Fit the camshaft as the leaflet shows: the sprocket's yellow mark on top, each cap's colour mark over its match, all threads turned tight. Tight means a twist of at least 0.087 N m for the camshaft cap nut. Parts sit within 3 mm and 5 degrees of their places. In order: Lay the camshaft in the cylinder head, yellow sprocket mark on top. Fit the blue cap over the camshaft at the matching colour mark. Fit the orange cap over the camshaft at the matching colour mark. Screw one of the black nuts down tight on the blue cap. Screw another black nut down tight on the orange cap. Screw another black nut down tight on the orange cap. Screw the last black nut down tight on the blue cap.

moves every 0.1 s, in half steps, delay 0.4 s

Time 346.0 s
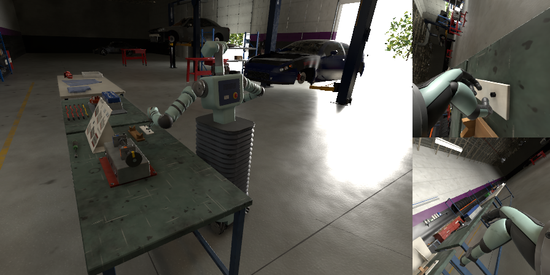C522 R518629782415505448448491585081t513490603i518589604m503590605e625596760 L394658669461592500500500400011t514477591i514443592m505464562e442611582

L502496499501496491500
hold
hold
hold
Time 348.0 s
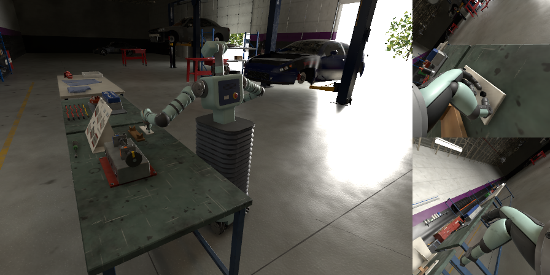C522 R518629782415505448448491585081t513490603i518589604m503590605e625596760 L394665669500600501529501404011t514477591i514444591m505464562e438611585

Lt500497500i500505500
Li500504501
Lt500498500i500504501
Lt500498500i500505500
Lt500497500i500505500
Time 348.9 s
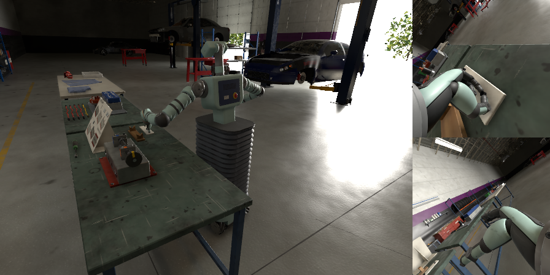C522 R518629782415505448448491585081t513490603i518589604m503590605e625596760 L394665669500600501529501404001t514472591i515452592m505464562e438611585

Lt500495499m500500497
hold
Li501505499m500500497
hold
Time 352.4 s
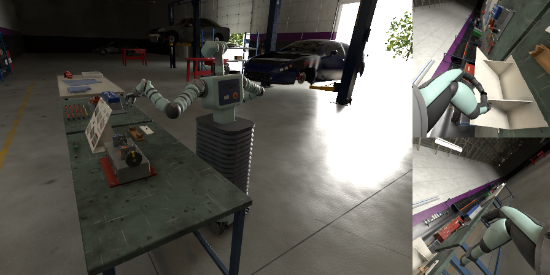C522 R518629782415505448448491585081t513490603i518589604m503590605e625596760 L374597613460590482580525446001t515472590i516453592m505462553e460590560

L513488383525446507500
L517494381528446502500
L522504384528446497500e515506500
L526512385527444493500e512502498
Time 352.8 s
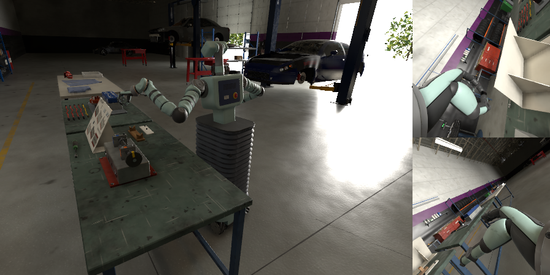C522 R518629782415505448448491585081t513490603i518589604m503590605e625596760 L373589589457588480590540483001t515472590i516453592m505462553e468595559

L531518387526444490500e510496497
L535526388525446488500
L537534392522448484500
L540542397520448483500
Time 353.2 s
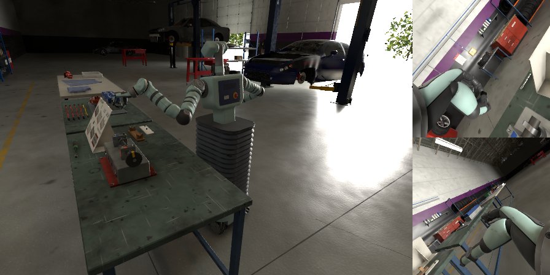C522 R518629782415505448448491585081t513490603i518589604m503590605e625596760 L377588564463591483587541527001t515472590i516453592m505462553e474597559

L542550402519450481500
L543556406517452480500
L542564415513454481500
L541572424509458482500
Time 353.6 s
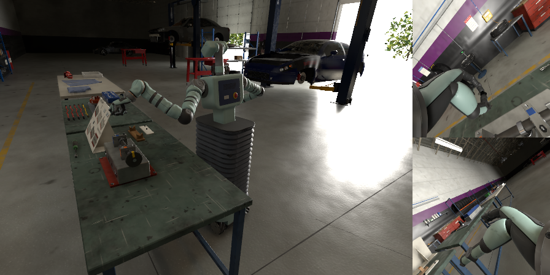C522 R518629782415505448448491585081t513490603i518589604m503590605e625596760 L385594540477597489572524565001t515472590i516453592m505462553e475595558

L533570445506474486500
L521562468503490491500
L512538484
L505514496t502496499i500505497
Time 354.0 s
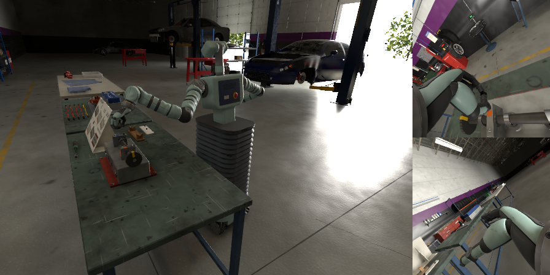C522 R518629782415505448448491585081t513490603i518589604m503590605e625596760 L394606520493600497546506589001t515472590i516453592m505462553e475593557

L503502501
L500500500
hold
hold
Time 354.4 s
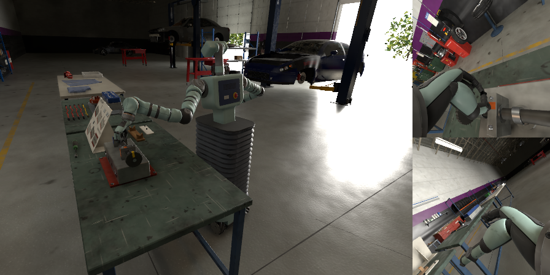C522 R518629782415505448448491585081t513490603i518589604m503590605e625596760 L399619512500600500535500594001t515472590i516453592m505462553e475596558

hold
hold
L503496501
L503496503
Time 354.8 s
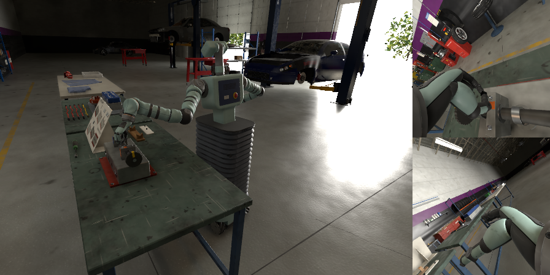C522 R518629782415505448448491585081t513490603i518589604m503590605e625596760 L399619512500600500535500594001t516472591i516454591m505462553e475596558

hold
hold
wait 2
Lt500495498
hold
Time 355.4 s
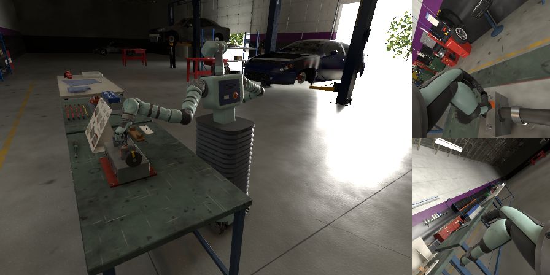C522 R518629782415505448448491585081t513490603i518589604m503590605e625596760 L399619512500600499535500594001t516472591i516454591m505462553e475596558

hold
L502506499
L501514497
L501516496
L501512497503500501500
L502508499
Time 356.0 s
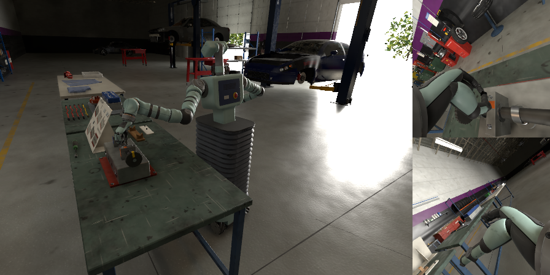C522 R518629782415505448448491585081t513490603i518589604m503590605e625596760 L399619512500600499535500594001t516472591i516454591m505462553e475596558

L502506499500500500500
L501502497
L499500496
L498498501
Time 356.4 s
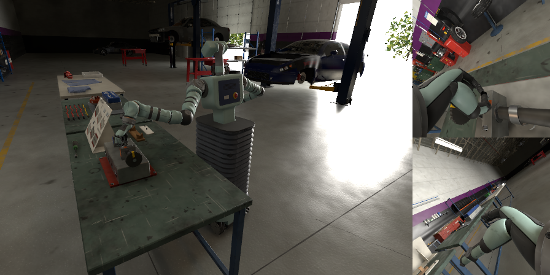C522 R518629782415505448448491585081t513490603i518589604m503590605e625596760 L399623512500600501535500594001t516472591i516454591m505462553e475598559

L499498504
L501498504
L505498503
L506498500
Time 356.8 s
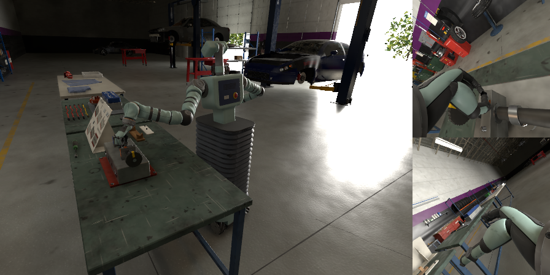C522 R518629782415505448448491585081t513490603i518589604m503590605e625596760 L399624511500600500535500594001t516472591i516454591m505463553e475598559

L503498497t499496498i501505497
L499500498
L496500501
L500500500
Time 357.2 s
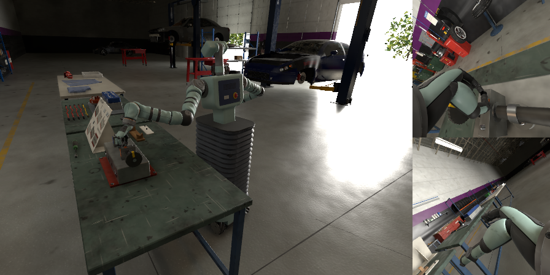C522 R518629782415506448448491585081t513490603i518589604m503590605e625596760 L400625512500600500535500594001t516471591i515453592m505462553e476598559

L504498499
hold
L502498499
hold
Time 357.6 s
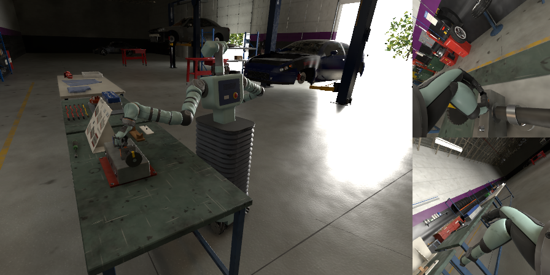C522 R518629782415505448448491585081t513490603i518589604m503590605e625596760 L399625512500600500535500594001t515472591i516453591m505463553e475598559

hold
L499498503t500498499i501502499
L501498504t499500500i500501500
L515496500t500501500i500499500
L523496499t500502500i499499500
L497496522500498500500t500503500i499498499
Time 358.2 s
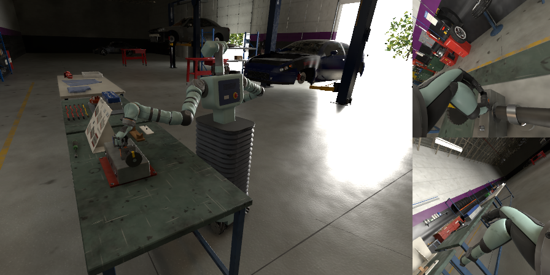C522 R518629782415505448448491585081t513490603i518589604m503590605e625596760 L399625512500600500535500594001t515472590i516453591m505463553e475598559

L467496540t500502500i499496500m500501503
L460496519500498500500i500498499m500501504
L475498487500496500500
L513496462500496500500m500500503
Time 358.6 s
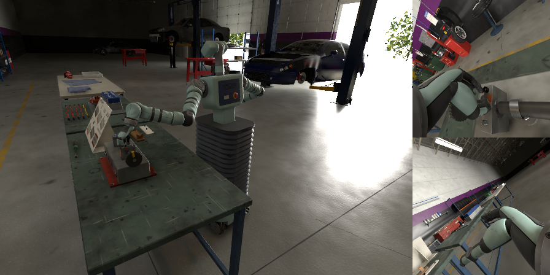C522 R518629782415505448448491585081t513490603i518589604m503590605e625596760 L402625512500600500535500594003t515473590i515452591m505462553e478599559

L544496454500496500500t500499500m500500504
L543496482500496500500m500500504
L523498514500494500500m500500502
L483500539m500500502
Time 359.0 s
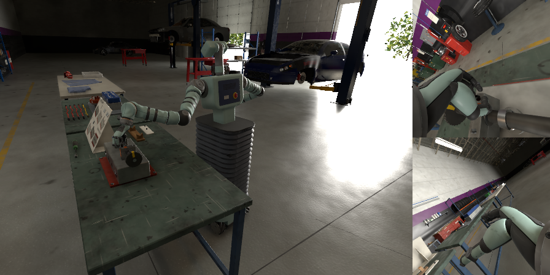C522 R518629782415506448448491585081t513490603i518589604m503590605e625596760 L396625513500600500532500595007t515475590i515447591m505464557e472598560

L456500546500496500500
L461496517500496500500
L482496485500496500500i501505499
L519496460500496500500i500501500
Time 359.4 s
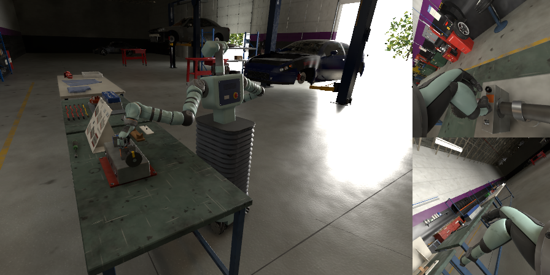C522 R518629782415505448448491585081t513490603i518589604m503590605e625596760 L402625512500600501529499596006t515474591i515447591m505464560e477599559

L547496456500496500500
L541496485498496501500
L520498517498496501500
L481500540500496500500m500500501
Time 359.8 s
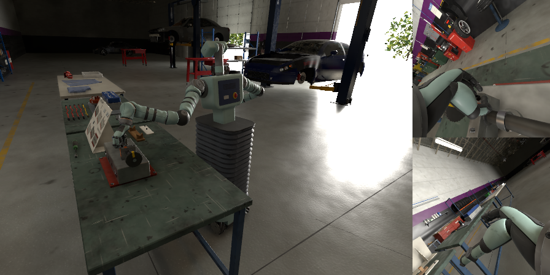C522 R518629782415506448448491585081t513490603i518589604m503590605e625596760 L396625513500600501526499597006t515474590i515447591m505464562e471598560

L455498542502496499500
L461496515502496499500
L484496482500496500500i501505499
L521496462498496501500
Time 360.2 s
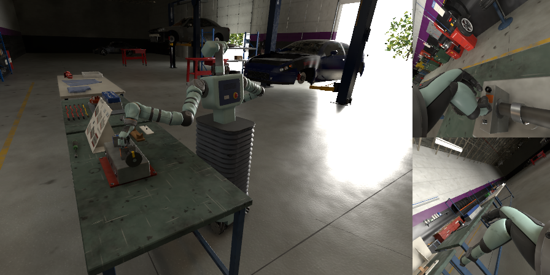C522 R518629782415505448448491585081t513490603i518589604m503590605e625596760 L402625512500600500523500597006t515474591i515447592m505464562e476599560

L550496459498496501500i500501500
L543496488500496500500
L520498517500496500500t498495498
L480498536500496500500
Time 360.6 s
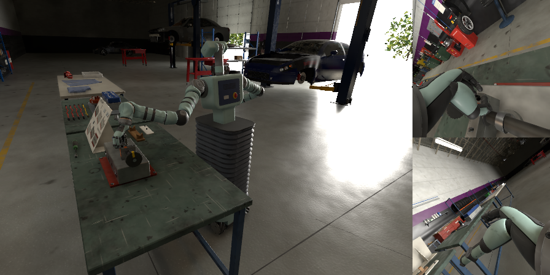C522 R517629782415506448448491585081t513490603i518589604m503590605e625596760 L396625513500600500520500598006t515474590i515447592m505464562e469599561

L451498539500496500500
L458498513500496500500
L484496482500496500500t500501500
L526496462500496500500
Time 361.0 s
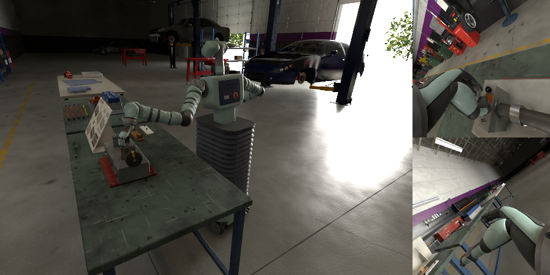C522 R518629782415505448448491585081t513490603i518589604m503590605e625596760 L402625512500600500517500599006t515474590i515448592m505464562e474600560

L553496462500496500500
L543496490500496500500
L518498517500496500500t498495499
L476498535500496500500t500498500e483504505
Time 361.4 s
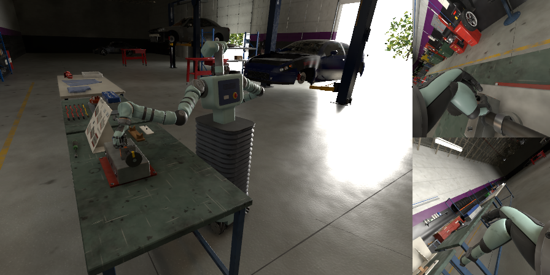C522 R517629782415506448448491585081t513490603i518589604m503590605e625596760 L396625512500600500514500599006t515474590i515447592m505464562e467599561

L449498537500494500500t500499500e456496508
L459498511
L486498481500496500500i501505498
L528496464500496500500
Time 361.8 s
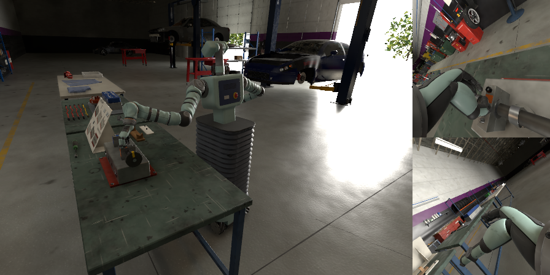C522 R518629782415505448448491585081t513490603i518589604m503590605e625596760 L402625512500600500511500599006t514474591i515447592m505464562e473600561

L554494466500496500500
L544496492500496500500i500499500
L517498520500496500500i500499500
L474498536500496500500
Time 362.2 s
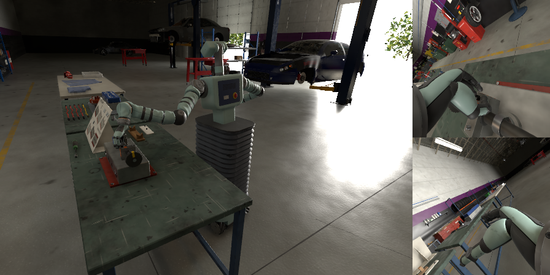C522 R517629782415506448448491585081t513490603i518589604m503590605e625596760 L396625512500600500507500600006t515474590i515447592m505464562e466598561

L446498534500496500500
L458498505500496500500i500501500
L487496479500496500500
L531494465500496500500
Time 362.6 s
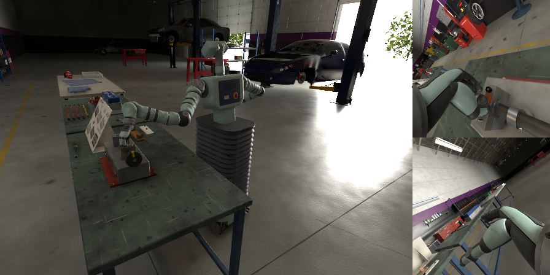C522 R518629782415505448448491585081t513490603i518589604m503590605e625596760 L402625513500600500504500600006t515474591i515447592m505464562e472600561

L559496468500496500500
L545496496501496502500
L515498520500496500500
L471500533500496500500e477502507
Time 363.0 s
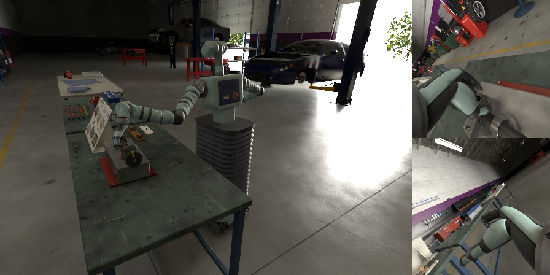C522 R517629782415506448448491585081t513490603i518589604m503590605e625596760 L396625512500600500501500600006t515474590i515447592m505464562e464598562

L445498530500496500500
L459498503500496500500
L489498478500496500500
L532496469500496500500
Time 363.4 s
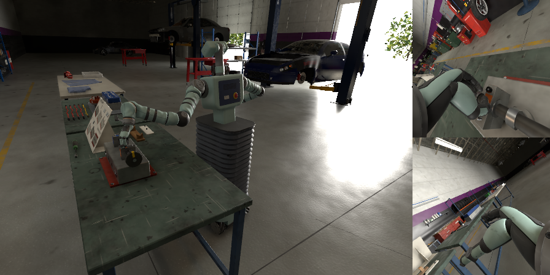C522 R518629782415505448448491585081t513490603i518589604m503590605e625596760 L402625513500600500498500600006t515474591i515447592m505464562e470601561

L559494473500496500500
L544496499498496501500
L519496519498496501500
L502498518
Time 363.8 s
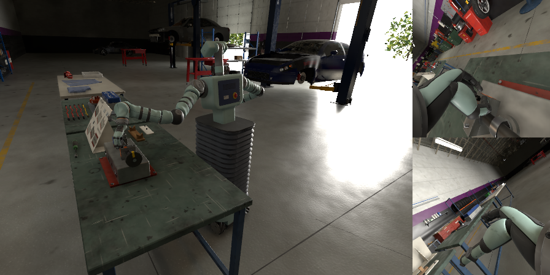C522 R517629782415506448448491585081t513490603i518589604m503590605e625596760 L396625512500600501495499600006t515474591i515447592m505464562e463598562

hold
hold
hold
L471496514502498499500
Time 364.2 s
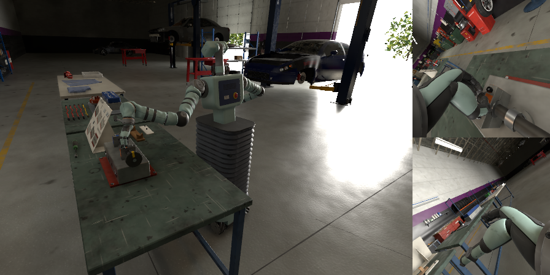C522 R518629782415505448448491585081t513490603i518589604m503590605e625596760 L403625513499600500492500600006t515474591i515447592m505464562e469601562

L443496520500496500500
L458498499500496500500
L489498478500496500500
L533496471
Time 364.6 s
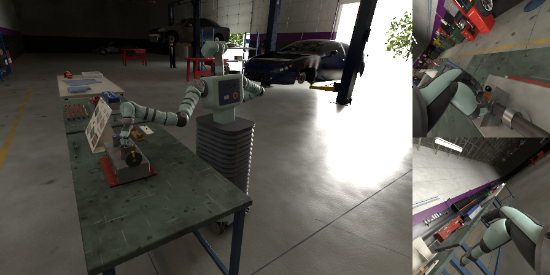C522 R518629782415505448448491585081t513490603i518589604m503590605e625596760 L402625513500600500492500600006t515474591i515447592m505464562e469601562

L560494477499496503500
L544496501501494502500e538512494
L513498521500494500500
L469498529
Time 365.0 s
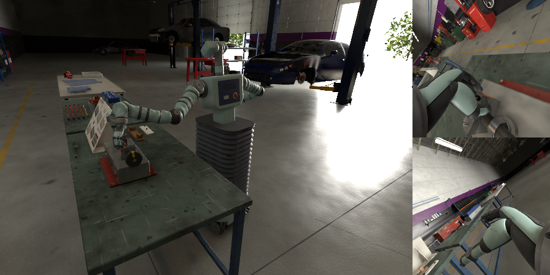C522 R517629782415506448448491585081t513490603i518589604m503590605e625596760 L396625512501600501488499599006t515474591i515447592m505464562e460598563

L440498523499496498500
L458498499
L493496477500496500500
L537494471501496502500
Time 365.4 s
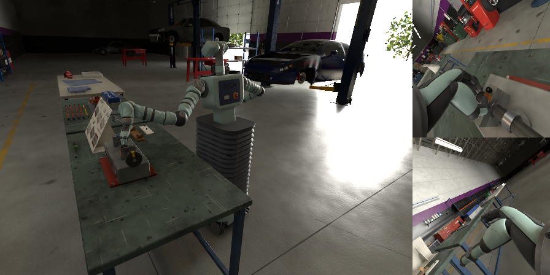C522 R518629782415505448448491585081t513490603i518589604m503590605e625596760 L402625513499600500485500599006t515474591i515447592m505464562e467600562

L563496480501496502500
L545496502
L511498522
L465498528
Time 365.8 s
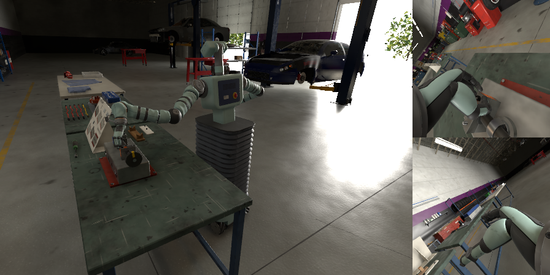C522 R517629782415506448447491585081t513490603i518589604m503590605e625596760 L396625512500600500482500598006t515474591i515447592m505464562e459597563

L440498521
L459498496
L493496477
L537494471
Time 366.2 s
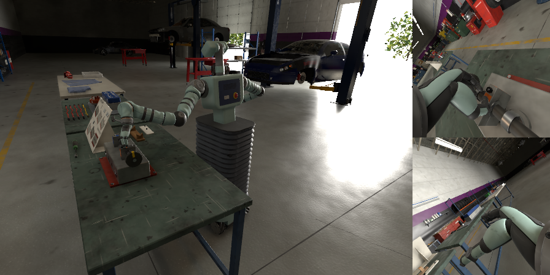C522 R518629782415505448448491585081t513490603i518589604m503590605e625596760 L402625513499600500481499598006t515474591i515447592m505464562e465601563

L563496480e555510482
L544496505
L511496522t498496498
L467498527
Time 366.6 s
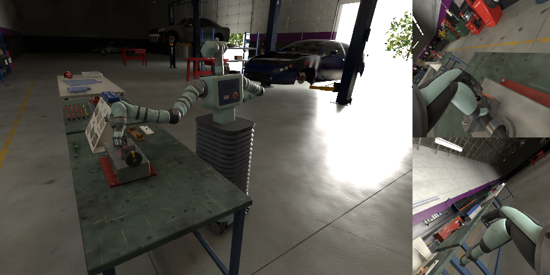C522 R517629782415506448448491585081t513490603i518589604m503590605e625596760 L396625512500600501481499598006t515474591i515447592m505464562e458598564

L441500519
L457498497
L491496478
L537494471
